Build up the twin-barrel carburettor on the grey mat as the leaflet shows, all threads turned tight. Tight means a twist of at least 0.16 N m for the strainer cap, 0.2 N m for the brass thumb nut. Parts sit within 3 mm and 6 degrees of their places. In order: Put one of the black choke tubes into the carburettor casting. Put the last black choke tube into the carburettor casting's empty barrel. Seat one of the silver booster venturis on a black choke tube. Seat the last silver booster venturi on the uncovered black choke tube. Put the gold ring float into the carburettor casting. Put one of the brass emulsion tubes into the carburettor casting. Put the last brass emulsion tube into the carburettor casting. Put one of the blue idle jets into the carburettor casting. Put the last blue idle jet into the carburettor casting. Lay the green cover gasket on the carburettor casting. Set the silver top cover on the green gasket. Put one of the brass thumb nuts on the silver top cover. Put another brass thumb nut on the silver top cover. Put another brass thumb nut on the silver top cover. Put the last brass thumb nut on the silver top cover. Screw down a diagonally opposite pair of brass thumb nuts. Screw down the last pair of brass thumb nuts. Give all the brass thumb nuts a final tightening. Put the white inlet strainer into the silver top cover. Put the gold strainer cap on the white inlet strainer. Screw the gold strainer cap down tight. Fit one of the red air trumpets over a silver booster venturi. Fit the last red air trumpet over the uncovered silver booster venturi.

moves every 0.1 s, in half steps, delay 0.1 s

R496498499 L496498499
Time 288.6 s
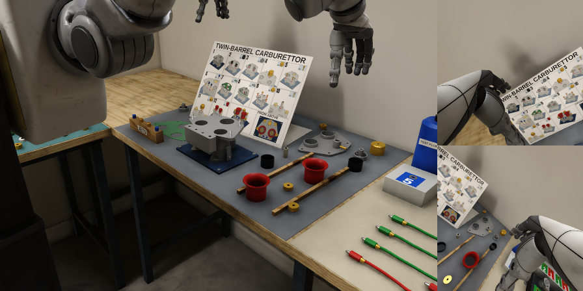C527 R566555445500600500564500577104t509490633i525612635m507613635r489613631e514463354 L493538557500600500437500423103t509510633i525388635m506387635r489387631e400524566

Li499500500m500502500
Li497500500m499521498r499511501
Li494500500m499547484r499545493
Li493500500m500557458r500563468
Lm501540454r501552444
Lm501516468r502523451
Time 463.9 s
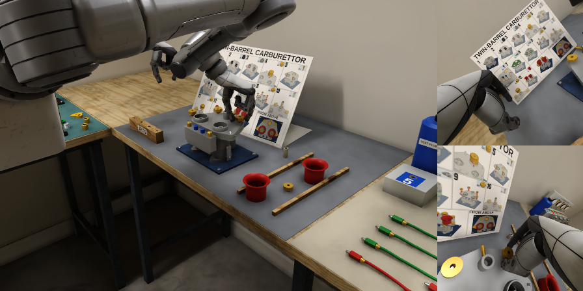C527 R513601498501600499600499497016t515529634i517573636m507548569r489546561e517512425 L452587553500600500418500443021t514476634i517423635m507454580r489457571e352494540

R515446472500480500500m500500507r500499506e526460461
R527454450500472500500m500500505r500499505e542458434
R537474431501468501500e551472418
R543494423500466503500r500500502e552484409
R544512422499466501500e549496406
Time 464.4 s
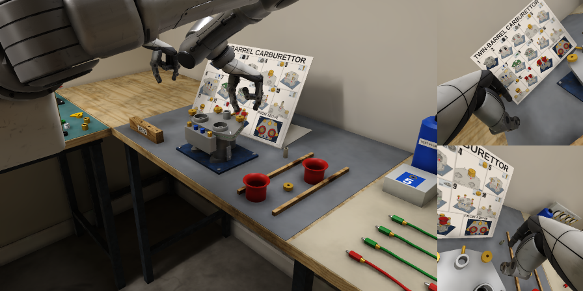C527 R518590489501600500599499517022t514524634i517578636m507547579r489543570e526502411 L452586552500600500418500443021t514476634i517423635m507454580r489457571e352494540

R543522423500466500500e545508405
R540532426500466500500e539516407
R540538426501466501500e532524409
R540544429501466501500e528524407
R537548432501466501500m500500501
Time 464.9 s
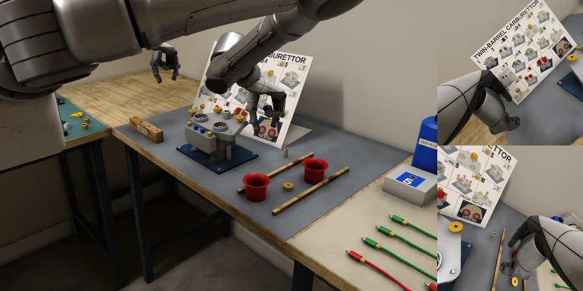C527 R529597469501600500588499548022t514524634i517578636m507547579r489544571e537503385 L452587553500600500418500443021t514476634i517423635m507454580r489457571e352494540

R535552436501466501500
R534556440500466500500
R531562443500466500500
R528564448501468501500
R521560464501474501500e502538465
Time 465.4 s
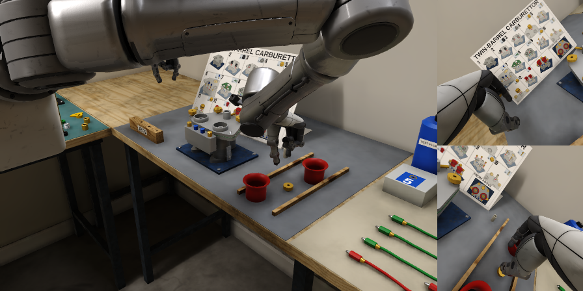C527 R539612453501600499567500574022t514524634i517578636m507546580r489544571e542512363 L453586552500600500418500443021t514476634i517423635m507454580r489457571e352494540

R512548478501482501500e502528484
R504528490e502518496
R500508497500498500500e501508501
hold
hold
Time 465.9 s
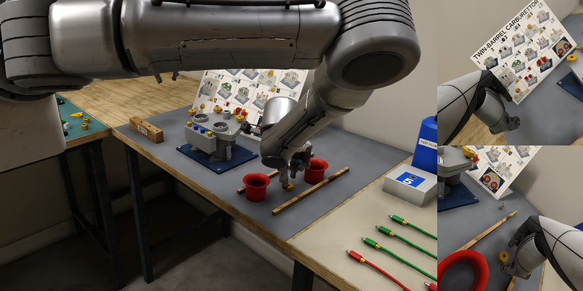C527 R542623447500600500556500583022t514524634i517578636m507546580r489544571e542519357 L453587552500600500418500443021t514476634i517423635m507454580r489457571e352494540

hold
hold
R499498501
hold
R499496501
hold
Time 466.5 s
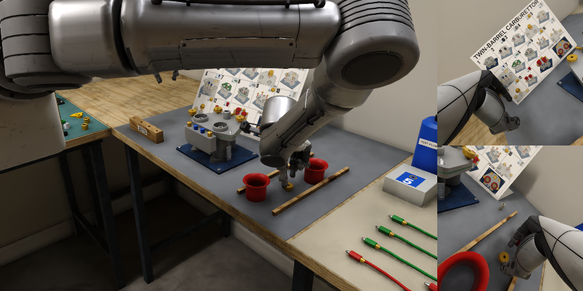C527 R542623448500600500556500583022t514524634i517578636m507546580r489544571e542519357 L453587552500600500418500443021t514476634i517423635m507454580r489457571e352494540

hold
hold
R500512497
R500524494
R500524494
R499520496
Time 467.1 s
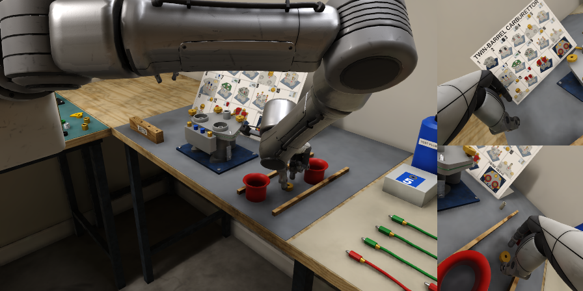C527 R542625448500600500556500583022t514524634i517578636m507546580r489544571e542521358 L452586552500600500418500443021t514476634i517423635m507454580r489457571e352494540

R499510499
R499502499
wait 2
Rt500502500i499498500
Rt501505500i500494500
hold
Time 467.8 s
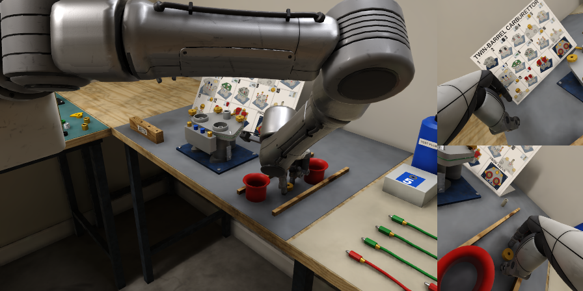C527 R542628447500600500556500583022t514524634i517578636m507546580r489544571e542523358 L453586552500600500418500443021t514476634i517423635m507454580r489457571e352494540

Rt501504500i500494500
Rt501504500i500494500
Ri500494500
Rt501504500i501493500
Rt500503499i501494498
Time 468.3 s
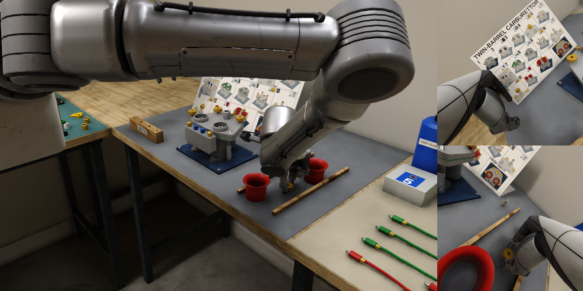C527 R542628447500600500556500583011t515531634i516569636m507547580r489544571e542523358 L453586552500600500418500443021t514476634i517423635m507454580r489457571e352494540

Rt501510497i502489496m500500497r500500497
Rt501517495i502485494
R497494500t502518495i502485495m500500496r500500497
R493476504501498499500t502518495i502485495m500500497r500500497
R486456511501494499500t502518495m500500497r500500497
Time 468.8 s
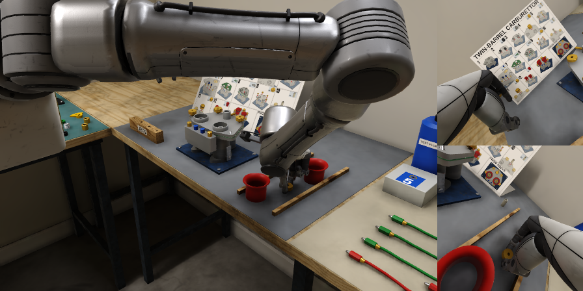C527 R542628447500600500556500583009t515531634i517566635m507547577r489544568e542523358 L453587552500600500418500443021t514476634i517423635m507454580r489457571e352494540

R470440523500488500500t502518495m500500497r500500497e501450518
R457430536500484500500t502518495m500500497r500501497e498444535
R447430545500484500500t502518495m500500497r500501497e496446542
R442432550499484501500t502517495m500500497r500501497e493446551
R438438551499482501500t502517495m500500497e490450556
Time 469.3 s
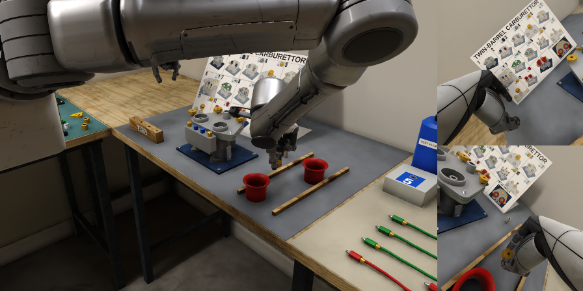C527 R533612455501600501547499588009t515531634i517566635m507547572r489544563e542511363 L453586552500600500418500443021t514476634i517423635m507454580r489457571e352494540

R437442552500482500500t502517495m500500497r500501498e489454558
R434450555500482500500t502517495m500501498e486460563
R434456558500482500500t502517495m500501498r500502499e484466565
R432466556501484501500t502517495m500501499e482474567
R435478554501486501500t502517495
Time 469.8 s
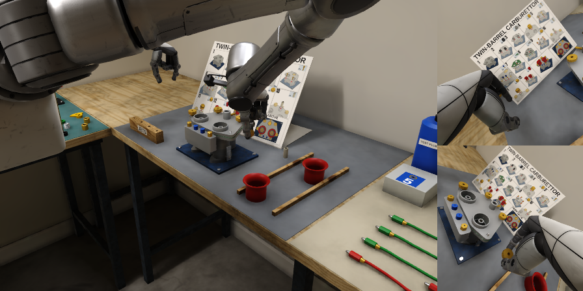C527 R516598471500600500531500595010t515531634i517566635m507548568r489546560e538499378 L452587552500600500418500443021t514476634i517423635m507454580r489457571e352494540

R452496540500488500500t502517495
R474510522500492500500t502517495
R489512508t502517495
R496508498t502517495
Rt502517495
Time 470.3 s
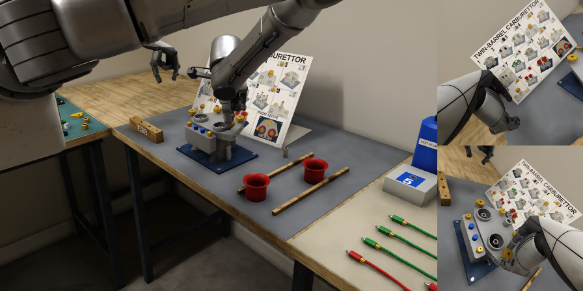C527 R505598480500600500523500597010t515531634i517566635m507548568r489547560e535499390 L452587553500600500418500443021t514476634i517423635m507454580r489457571e352494540

Rt502517495
R500498497t502517495
Rt502517495
Rt502518495
Rt502518495
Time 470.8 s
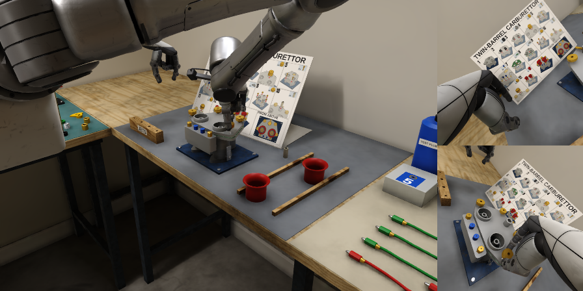C527 R505598480500600500523500597010t515531634i517566635m507548568r489547560e535500390 L452587553500600500418500443021t514476634i517423635m507454580r489457571e352494540

R500500494t502517495
R500500494t502517495
Rt502517495
Rt502517495
Rt502517495
Rt502517495
Rt502517495
R502500496499500499500t502517495
R503502497t502517495
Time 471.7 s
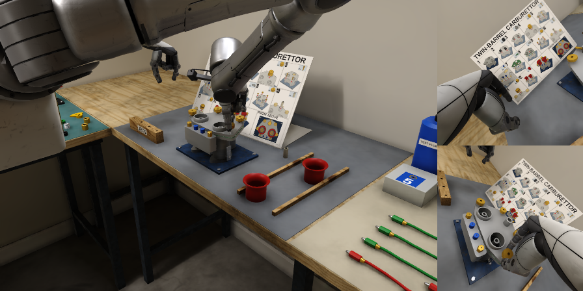C527 R505599480500600500523500597010t515532634i517566635m507548568r489547560e536500389 L452587553500600500418500443021t514476634i517423635m507454580r489457571e352494540

R501504499t502517495
R499504499t502517495
R499506496t502517495
R499506496t502518495
R500506497t502518495
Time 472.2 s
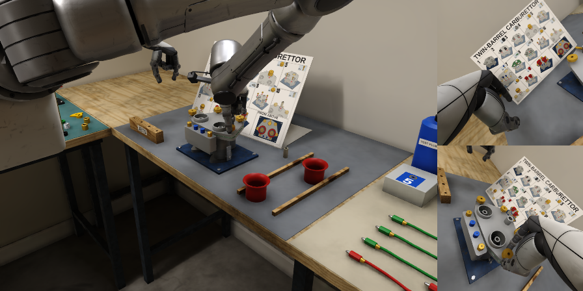C527 R505600480500600499523501597010t515532634i517566635m507548568r489547560e536501390 L452587553500600500418500443021t514476634i517423635m507454580r489457571e352494540

R500504497500514500500t502517495
R500502497500542500500t502517495e492510527
R502500496500560500500t501517495
R502500496500566500500t501517495
R502500496499568499500t501517495e480510552
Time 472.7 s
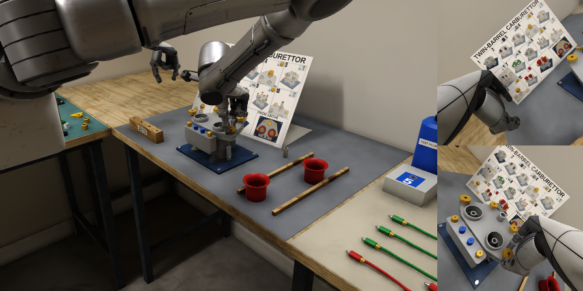C527 R506601480499600499553501585009t516532634i517567635m507548568r489547560e535503394 L452587553500600500418500443021t514476634i517423635m507454580r489457571e352494540

R502498496499566499500t501517495
R500500494499566499500t501517495e475508555
R500500494499566499500t501517495
R500498494499566499500t501517495
R500500494499566499500t501517495e471514553
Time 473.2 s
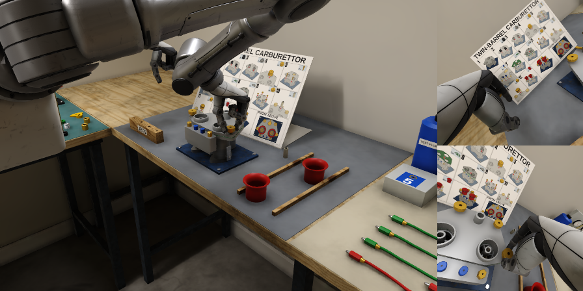C527 R506601480499600499590501543009t516532634i517567635m507548568r489547560e529506407 L452587553500600500418500443021t514476634i517423635m507454580r489457571e352494540

R500500494499552499500t501517495
Rt501517495
R500498494500506500500t501517495
Rt501517495
Rt501517495
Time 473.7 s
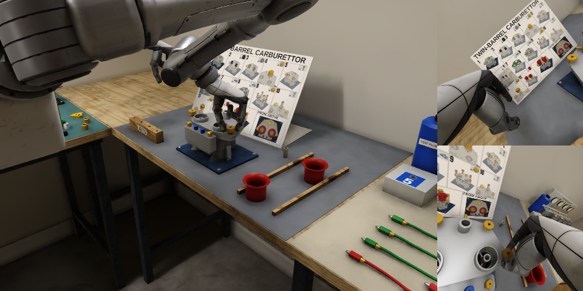C527 R506601480499600499600501507009t516532634i517567635m507548568r489547560e525508414 L452587553500600500418500443021t514476634i517423635m507454580r489457571e352494540

Rt500509498i501492498 Li500499500
Rt500501500i500500501 Lt500495500i500504500
R500500497t500499500i500501500 Lt500499500i500501500
Lt500498500i500502500
Rt500499500i500500499 Lt500501500
R500498497i500501500
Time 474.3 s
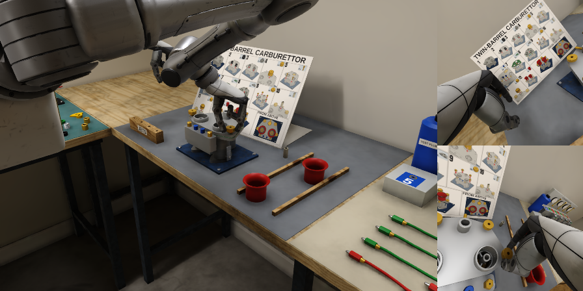C527 R506601479499600499600501508012t515530634i517568636m507548568r489547560e525508414 L452586552500600500418500443018t515474634i517424635m507453580r489457571e352494540

Rt499496500i499505500m500500501 L507496490500502500500
Rt499492500i500509500m500500502r500498505 L522492476500504500500
R500488497500496500500t499494500i500507500m500499507 L543492459500506500500
R500470497500486500500t500498500r500499506 L564498442500510500500
R502462496501472499500m499500507r500499506 L575506431501514501500e588508508
